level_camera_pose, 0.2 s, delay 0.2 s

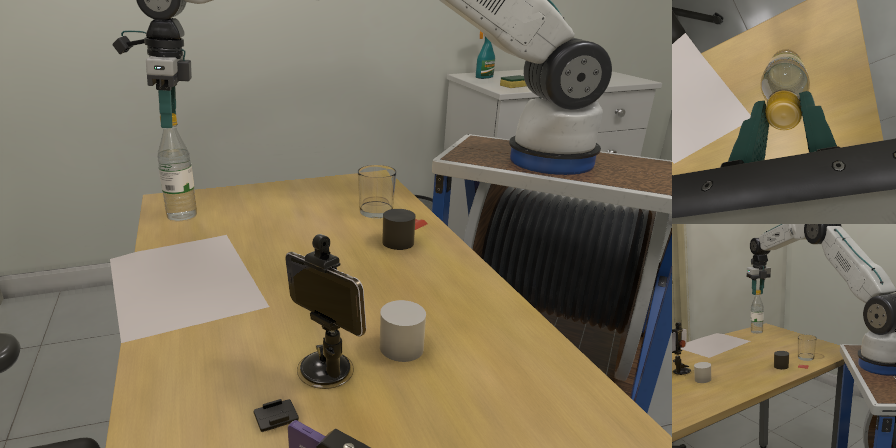R -331 262 1062, -8 100 -1, -8 0 100, 31. Camera 470, 0 42 91, 100 1 0
R417565515492600499492500600031

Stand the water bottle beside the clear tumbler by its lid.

R417562515492600499492500600021
